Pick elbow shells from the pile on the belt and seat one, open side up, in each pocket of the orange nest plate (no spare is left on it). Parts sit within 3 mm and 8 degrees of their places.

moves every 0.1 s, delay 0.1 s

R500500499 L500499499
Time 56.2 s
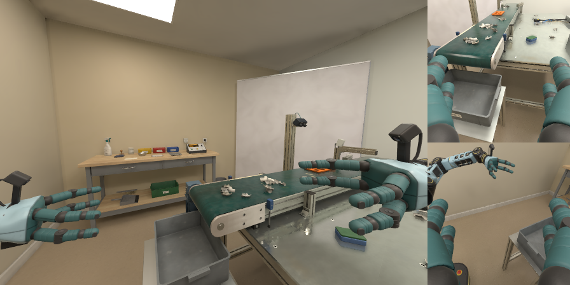C506 R549527304402516511510491599112t519434631i519566631m481566631r481434631e613589270 L430548324578515561561504421112t519566631i519434631m481434631r481566631e373565220 E496506

R500498499 L500498499
R500495499e500495500 L500495499e500496501
R500489499e500490500 L500490499e500490500
R501483498e500484500 L500483499e500483500
R501478498e500479500 L500477498e500479501
R501473499e500474501 L500472499e500477502
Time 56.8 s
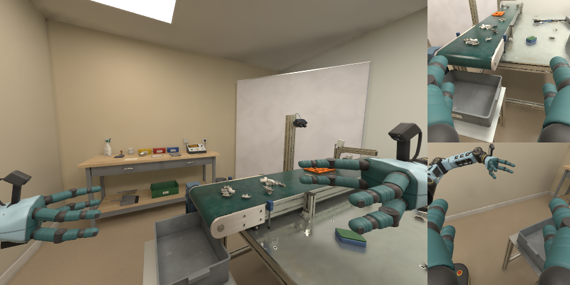C506 R549527304402516511510491599112t519434631i519566631m481566631r481434631e613588270 L430548325578515561561504421112t519566631i519434631m481434631r481566631e373565220 E496506

R500469499e500470502 L501469499e500477504
R500470499e499471502 L501470499e500476503
R500471499e499472501 L501471499e500475502
R500472499e500473500 L500472498e500472500
R500472499e500473500 L500472498e500472500
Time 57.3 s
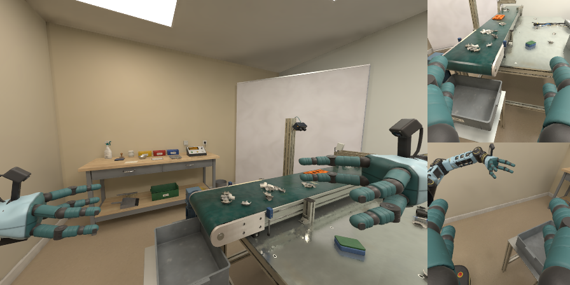C506 R549525304402516511510491599112t519434631i519566631m481566631r481434631e613586271 L430547325578515561561504421112t519566631i519434631m481434631r481566631e373565221 E496506

R500474498e500474500 L500474499e500473500
R500474498e500474500 L500473499e500475501
R500474499e500475500 L500474499e500475501
R501474499e500475500 L501474499e500475501
R501475499e500476500 L501475499e500475500
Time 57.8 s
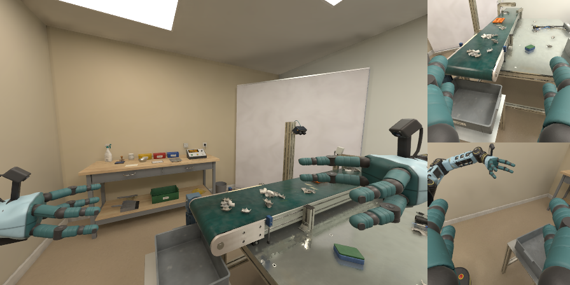C506 R549525304402516511510491599112t519434631i519566631m481566631r481434631e613587271 L430547325578515561561504421112t519566631i519434631m481434631r481566631e373566221 E496506

R501476499e500476500 L500476499e500476501
R500476499e499477500 L500476498e500477501
R500474498e499475500 L500474498e500476501
R500473498e499474500 L501473498e500473501
R500471498e500472500 L500471499e500471501
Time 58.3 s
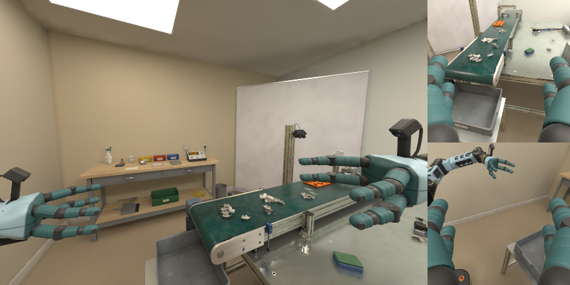C506 R549526304402516511510491599112t519434631i519566631m481566631r481434631e613587271 L430547324578515561561504421112t519566631i519434631m481434631r481566631e373566221 E496506

R500471499e500471500 L500470499e500472501
R500472499e500472500 L500472499e500472501
R501472499e500472500 L500472499e500472501
R501472499e500473500 L501472499e500472500
R501472498e500473500 L500472498e500473501
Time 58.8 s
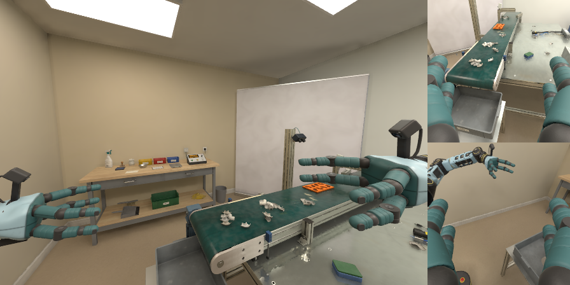C506 R549526304402516511510491599112t519434631i519566631m481566631r481434631e613588271 L430547325578515561561504421112t519566631i519434631m481434631r481566631e373566221 E496506

R500473498e500474500 L500473498e500474501
R500476498e500477499 L500476498e500474499
R500481499e500481498 L500481499e500475498
R500487499e500487498 L501487499e500482499
hold
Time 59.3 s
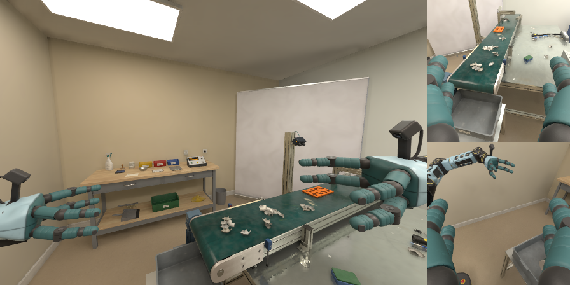C506 R549526304402516511510491599112t519434631i519566631m481566631r481434631e613587270 L430547324578515561561504421112t519566631i519434631m481434631r481566631e373564220 E496506

hold
hold
hold
hold
L501498499498500497500
L503498501496499494500
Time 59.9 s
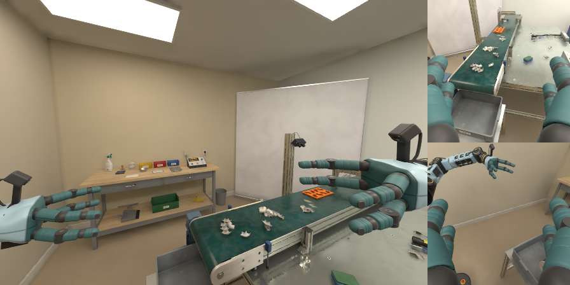C506 R549527304402516511510491599112t519434631i519566631m481566631r481434631e613589270 L430548325578515561561504421112t519566631i519434631m481434631r481566631e373565220 E496506

L506497504492498489500
L509496506488497484500
L511494508484497478500
L513494509480496472500
L514493511476496467500
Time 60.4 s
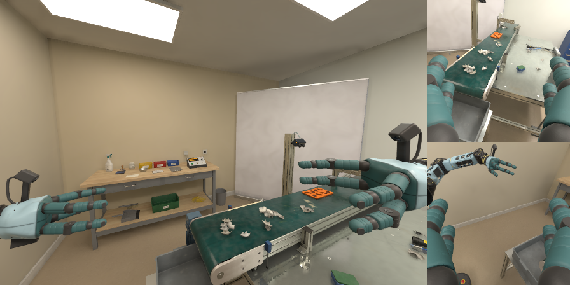C506 R549527304402516511510491599112t519434631i519566631m481566631r481434631e613589270 L433547327578509561562483423112t519566631i519434631m481434631r481566631e373567222 E496506

L515493513472497462500
L515493515468498457500
L515494517463498453500
L515496518460499448500
L514498519457501444500
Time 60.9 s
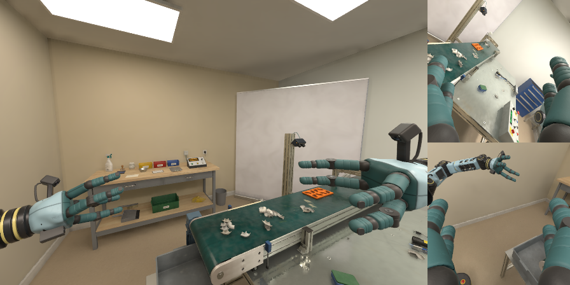C506 R549527304402516511510491599112t519434631i519566631m481566631r481434631e613589270 L439544333576492564538425446112t519566631i519434631m481434631r481566631e373570228 E496506

L513500519454502439500
L512504520451504436500e505518521
L511509521449505432500e506521522
L510514521448506429500e507522522
L509519521447507426500e508522521
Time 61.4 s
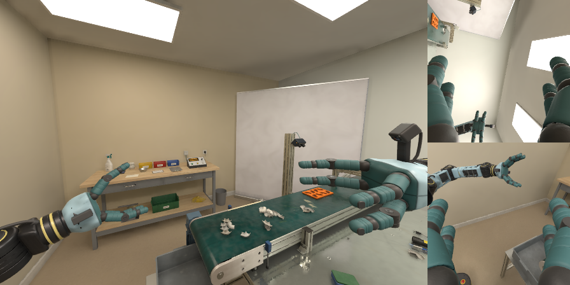C506 R549527304402516511510491599112t519434631i519566631m481566631r481434631e613589270 L444545342564477573456411510112t519566631i519434631m481434631r481566631e375577236 E496506

L509524519447507424500e509522520
L509530517447506422500e510523519
L510536515448505421500e511522519
L511542512448503420500e512524517
L512546509450501420500e513524516
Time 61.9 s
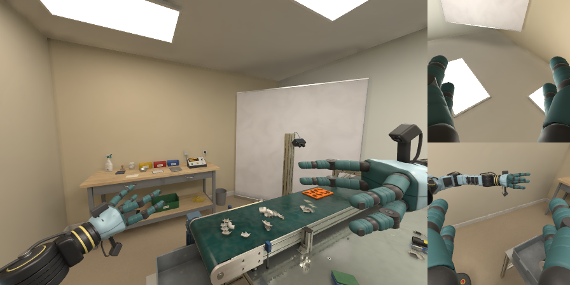C506 R549527304402516511510491599112t519434631i519566631m481566631r481434631e613589270 L448556351544479587416523548112t519566631i519434631m481434631r481566631e378586244 E496506

L511548506452496422500e514523516
L507549504454491425500e515521516
L502548503457484428500e515519516
L499548501460479433500e516517517
L498547497463475438500e516515517
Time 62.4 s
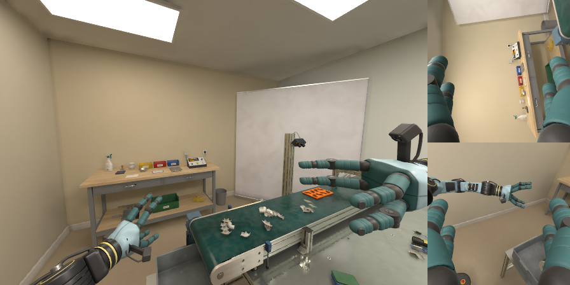C506 R549527304402516511510491599112t519434631i519566631m481566631r481434631e613589270 L451576355526505596497600496112t519566631i519434631m481434631r481566631e384596251 E496506

L499546493467473443500e516513516
L500543488470471448500e516512516
L501539485473470453500e516511515
L501535482476470459500e515510514
L502531481479471465500e514508513
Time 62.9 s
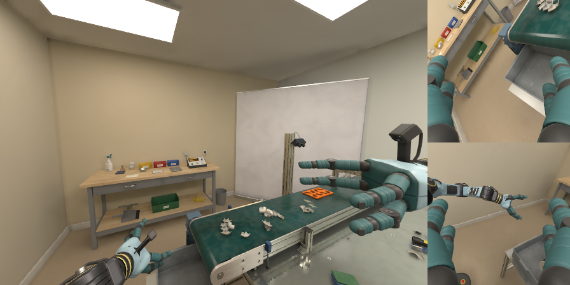C506 R549527304402516511510491599112t519434631i519566631m481566631r481434631e613589270 L450596352507538592577557471112t519566631i519434631m481434631r481566631e390601257 E496506

L502527481482473470500e513507511
L502522482485475475500e512506510
L502518483488478480500e510505509
L502514485490482484500e508504507
L501510488493486488500e507503506
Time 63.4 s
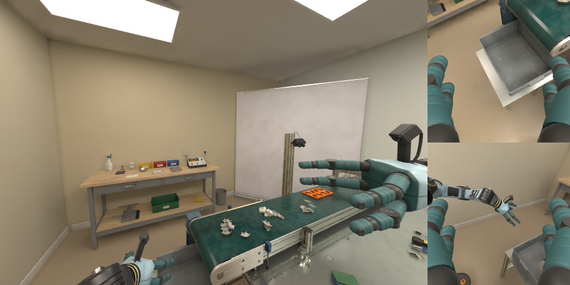C506 R549527304402516511510491599112t519434631i519566631m481566631r481434631e613589270 L451608345495560580599512497112t519566631i519434631m481434631r481566631e395605261 E496506

L500507491495490492500e505502504
L500504494497494496500
hold
hold
hold
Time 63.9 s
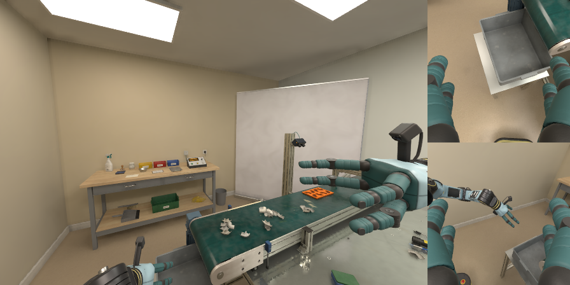C506 R549527304402516511510491599112t519434631i519566631m481566631r481434631e613589270 L451611341492567574599500511112t519566631i519434631m481434631r481566631e397605262 E496506

hold
hold
hold
L498499498
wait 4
L500499499e505506500
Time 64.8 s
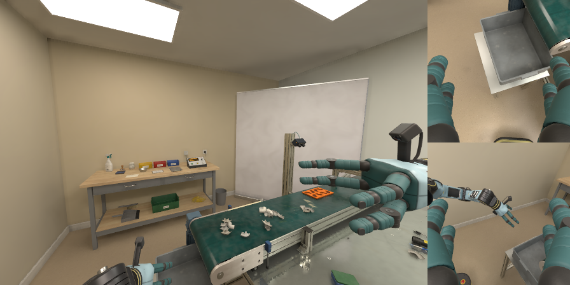C506 R549527304402516511510491599112t519434631i519566631m481566631r481434631e613589270 L451611341492567574599500511112t519566631i519434631m481434631r481566631e397605262 E496506

Le515519498
Le526533495
Le536541492
Le543542491
Le548540490
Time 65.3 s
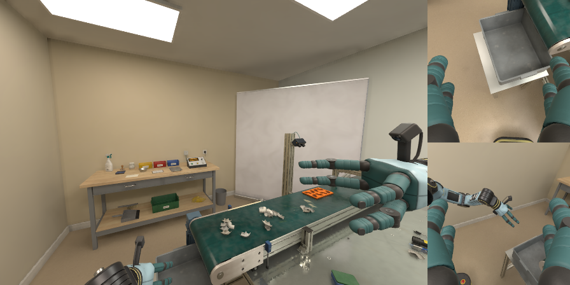C506 R549527304402516511510491599112t519434631i519566631m481566631r481434631e613589270 L451611341492567574599500510112t519566631i519434631m481434631r481566631e403614261 E496506

Le543531491
hold
hold
hold
hold
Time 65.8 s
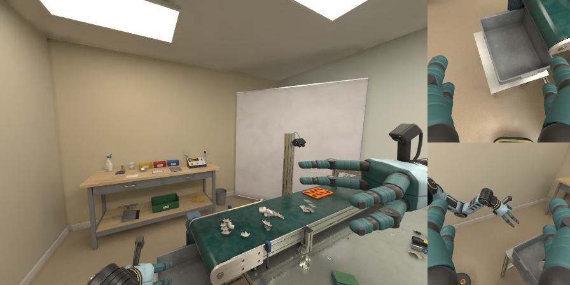C506 R549527304402516511510491599112t519434631i519566631m481566631r481434631e613589270 L451611341492567574599500511112t519566631i519434631m481434631r481566631e417625257 E496506

hold
E512507
E537521
E570539
E603557
E627571
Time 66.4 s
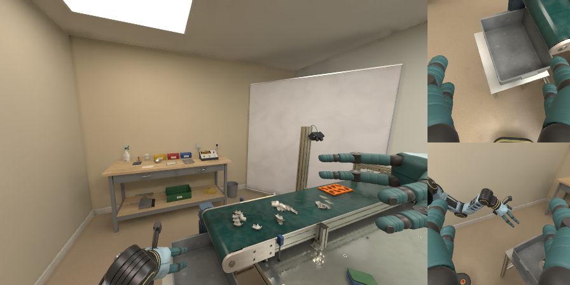C510 R559525297404516523522491597112t519434631i519566631m481566631r481434631e618587255 L466609346501567574600500498112t519566631i519434631m481434631r481566631e423623267 E504510

E641578
E641578
L498500499 E628571
E603558
E568538
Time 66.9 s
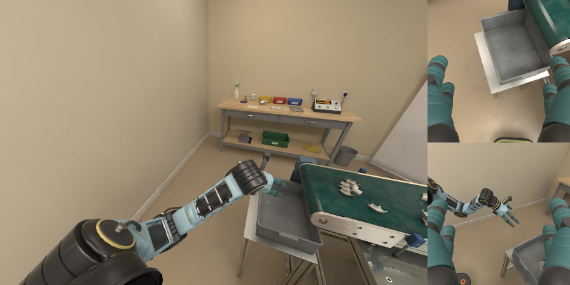C531 R592515247437516576576491564112t519434631i519566631m481566631r481434631e614577179 L548599343545567559579500439112t519566631i519434631m481434631r481566631e465613306 E540530

hold
hold
hold
hold
hold
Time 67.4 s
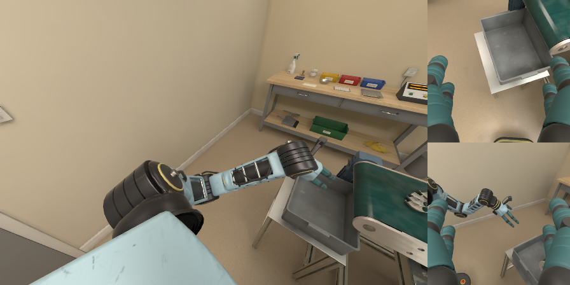C540 R596511220463516592592491539112t519434631i519566631m481566631r481434631e596572148 L581595325561567543557500418112t519566631i519434631m481434631r481566631e492609314 E558540

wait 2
B499502497
B498508491
B497517481
B495526471
B494535462
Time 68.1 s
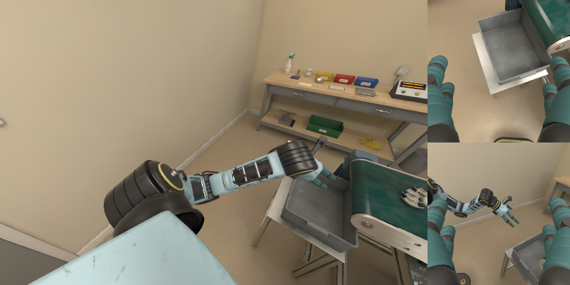C540 R595511221463516592592491539112t519434631i519566631m481566631r481434631e596572150 L581595325561567543557501418112t519566631i519434631m481434631r481566631e490609314 E558540

B493542454
B492549446
B491555439
B490560434
B490563430
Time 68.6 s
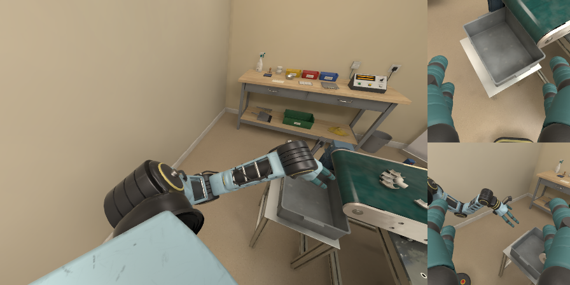C540 R595511221463516592592491539112t519434631i519566631m481566631r481434631e595572149 L581595325561567543557500418112t519566631i519434631m481434631r481566631e491609315 E558540

B490567426
B490569423
B490570422
B490569423
B490568425
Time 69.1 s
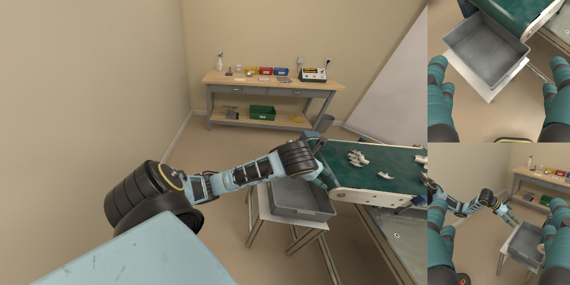C540 R596511220463516592592491539112t519434631i519566631m481566631r481434631e601572149 L582595325561567543557500418112t519566631i519434631m481434631r481566631e492609312 E558540

B490566428
B491562432
B491557437
B492551443
B493544450
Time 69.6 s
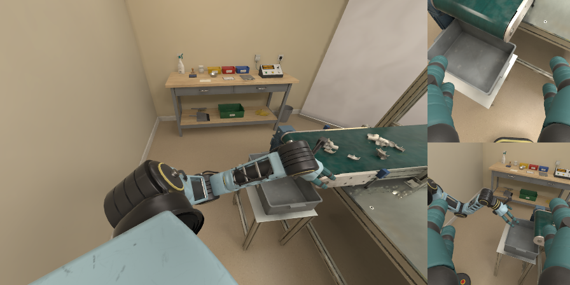C540 R596511220463516592592491539112t519434631i519566631m481566631r481434631e600572148 L582595325561567542557500418112t519566631i519434631m481434631r481566631e493609312 E558540

B494537458
B494530467
B495521476
B497512486
B499505495
